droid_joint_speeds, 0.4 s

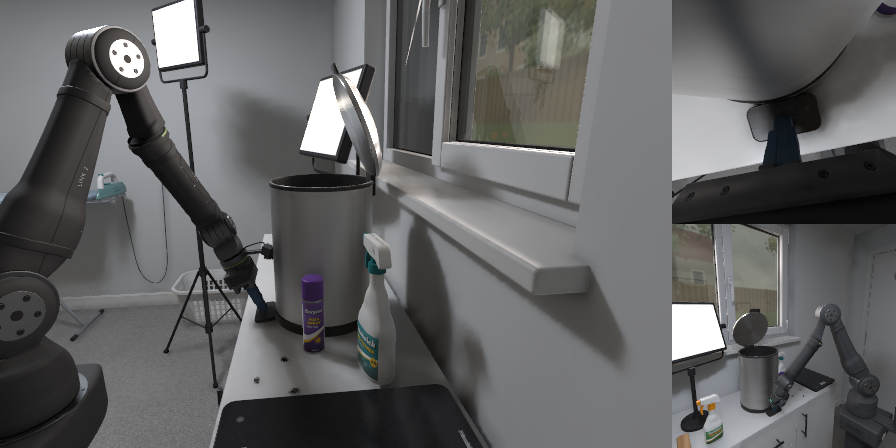R joints -54 36 110 -46 27 94, 362 339 830, 41 0 -91, -1 -100 0, 0. Camera 456 -556 1268, 11 96 -25, 99 -11 -1

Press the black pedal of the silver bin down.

[-0.04, -0.29, 0.00, 0.16, 0.22, -0.20, 1.00]
